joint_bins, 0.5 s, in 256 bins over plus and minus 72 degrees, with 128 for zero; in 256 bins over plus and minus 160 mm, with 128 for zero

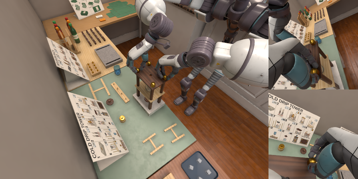R joints 130 38 -100 108 65 -88 95, 759 -106 333, 1 1 -100, 91 -42 0, 14, tips 21 40 152, 33 75 154, 8 75 154. L joints 132 44 -102 107 111 -51 -17, 672 30 332, 1 1 -100, -26 96 0, 14, tips 21 -40 152, 34 -76 154, 8 -75 154. Torso joints 468. Base. Camera 1063 317 861, -31 -49 -82, -81 58 -4

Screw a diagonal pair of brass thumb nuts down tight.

137 109 113 108 157 103 189 1 128 128 128 128 128 128 128 128 128 115 115 143 103 156 86 51 0 128 128 128 128 128 128 128 129 128 128 128 128 128
